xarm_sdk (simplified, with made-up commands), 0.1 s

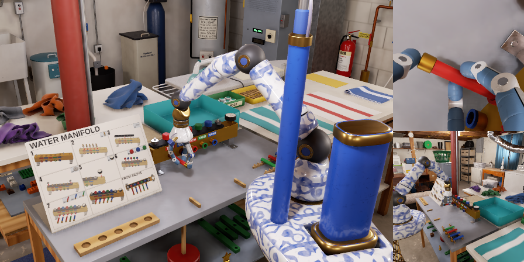R 430 343 72, 0 0 -100, 92 40 0, 38, tips 0 -55 146, 13 3 149, -13 3 148. Base. Camera -983 645 856, 88 -23 -41, -24 -97 2
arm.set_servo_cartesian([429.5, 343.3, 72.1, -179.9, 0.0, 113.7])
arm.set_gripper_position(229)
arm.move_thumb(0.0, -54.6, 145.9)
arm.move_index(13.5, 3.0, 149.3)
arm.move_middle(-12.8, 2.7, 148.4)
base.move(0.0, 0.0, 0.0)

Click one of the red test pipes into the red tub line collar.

arm.set_servo_cartesian([435.3, 345.4, 72.8, -180.0, 0.0, 113.7])
arm.set_gripper_position(140)
arm.move_thumb(0.0, -54.3, 145.9)
arm.move_index(-2.6, -0.1, 141.9)
arm.move_middle(3.0, 0.1, 142.1)
base.move(-0.1, 0.2, 0.0)
